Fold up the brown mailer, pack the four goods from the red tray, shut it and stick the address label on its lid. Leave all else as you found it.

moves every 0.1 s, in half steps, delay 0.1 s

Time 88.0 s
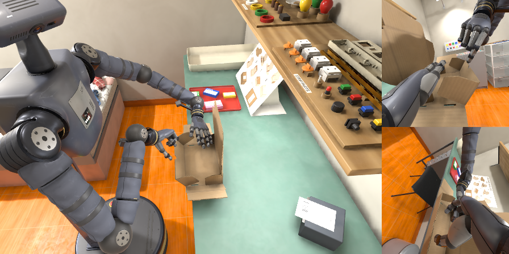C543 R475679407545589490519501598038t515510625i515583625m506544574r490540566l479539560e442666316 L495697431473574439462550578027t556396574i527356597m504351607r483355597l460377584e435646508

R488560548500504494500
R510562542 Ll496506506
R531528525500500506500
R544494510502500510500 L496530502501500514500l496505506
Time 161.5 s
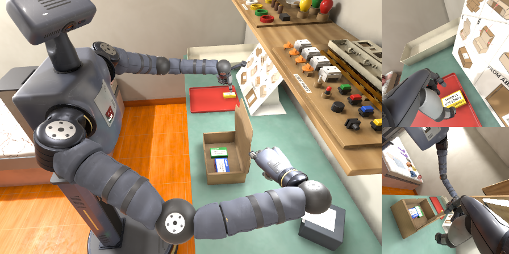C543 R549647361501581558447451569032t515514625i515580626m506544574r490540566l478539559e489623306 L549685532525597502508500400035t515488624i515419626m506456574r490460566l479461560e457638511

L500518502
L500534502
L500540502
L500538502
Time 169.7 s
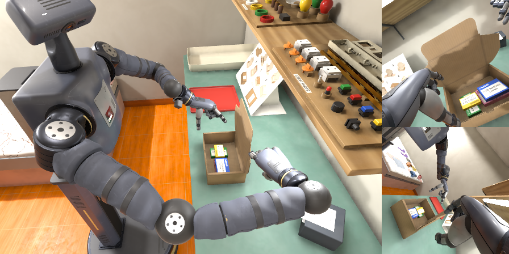C543 R549647361501581558447451569032t515514625i515580626m506544574r490540566l478539559e489623306 L517663428530594483405529493070t516511623i515395624m506456574r490460566l479461559e452646509

L513462468509494466500e527516463
L513464468511494466500
L515464469511496466500
L515464469509496466500
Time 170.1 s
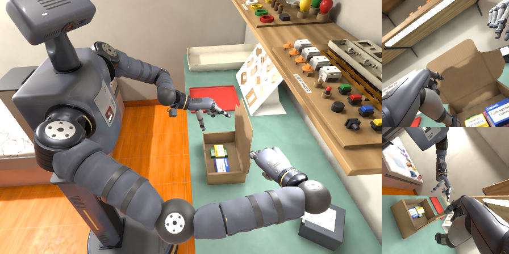C543 R549647361501581558447451569032t515514625i515580626m506544574r490540566l478539559e489624306 L520655423551586490414550492072t515512623i516394624m506456574r490460566l479461559e458649501

L515464471509496466500
L515466471509496466500e521506467
L517470473509496466500e521502471
L519474477509496466500e517502473
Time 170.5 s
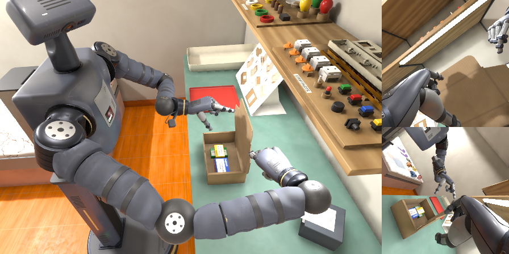C543 R549647361501581558447451569032t515514625i515580626m506544574r490540566l478539559e489624306 L525646416573568498432573495072t515513623i516394624m506456574r490460566l479461559e462652493

L525476481509496468500e515500477
L549476484505498480500e523488479
L572478487e529480481
L566494494e520484487
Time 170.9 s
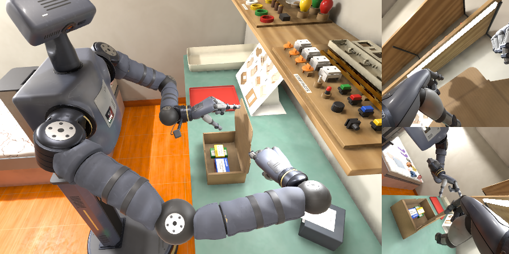C543 R549647361501581558447451569032t515514625i515580626m506544574r490540566l478539559e489624306 L532639411586550504450586498072t515513623i516394624m506456574r490460566l479461559e466651488

L546518498e506494494
L518532501e496506498
L496536502500500498500e488512500
L484530501e486514503
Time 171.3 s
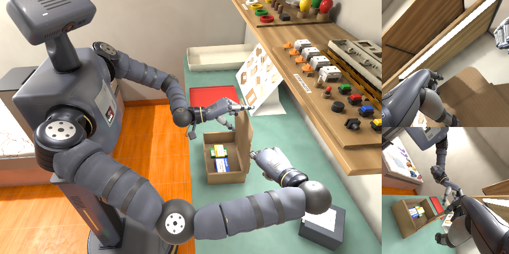C543 R549648361501581558447451569032t515514625i515580626m506544574r490540566l478539559e489624306 L543642411586550504450586498072t515513623i516394624m506456574r490460566l479461559e469649487

L480524499498500498500e486514503
L478524499496500498500e486516501
L478528497492500496500
L478530495488500494500i500508503
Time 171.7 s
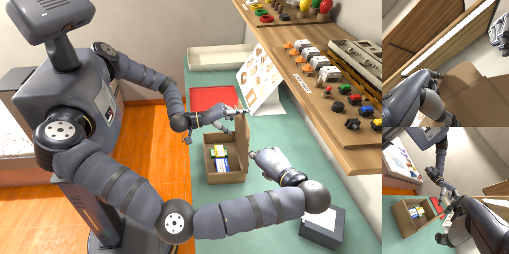C543 R549647361501581558447451569032t515514625i515580626m506544574r490540566l478539559e489624306 L539646410588548503452588497075t515513623i516388621m506456574r490460566l479461559e466652487

L478534493482498493500i499511504
L482540493478496487500i499515506
L484548493477496481500i499519507
L488558492479494479500i498524509
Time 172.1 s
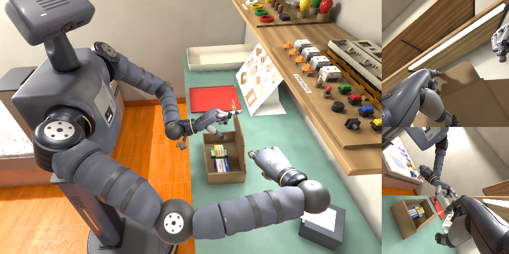C543 R549647361501581558447451569032t515514625i515580626m506544574r490540566l478539559e489624306 L534649409591541499459590487079t515513623i516382618m506456574r490460566l479461559e461658484

L496570494481494479500i497528510e483528465
L506572498485494483500i496533512
L508550498490496486500i498524506
L498506498494500500500
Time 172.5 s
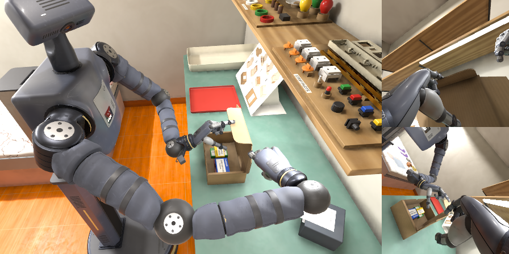C543 R549647361501581558447451569032t515514625i515580626m506544574r490540566l478539559e489624306 L532660407598521498480594471070t515513623i515398625m506456574r490460566l479461559e458664478

L494462500497504516500i500510502
L500440502499506526500i500501500
L506438502499508526500i501494499e517478525
L498440500499508520500i501491498e517478519
